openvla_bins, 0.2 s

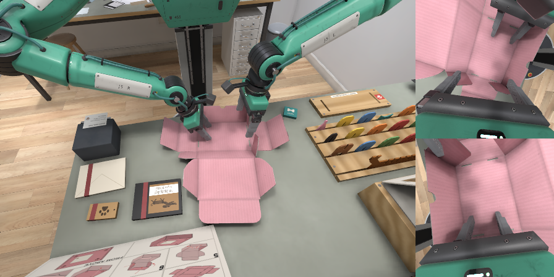R 0 -27 720, 48 53 70, -1 80 -60, 50. L 120 -61 643, -11 62 78, -15 -78 61, 110. Base. Camera 579, -2 -59 -80

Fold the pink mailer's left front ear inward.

128 129 129 128 128 128 116 146 132 125 128 137 122 255 128 128 128
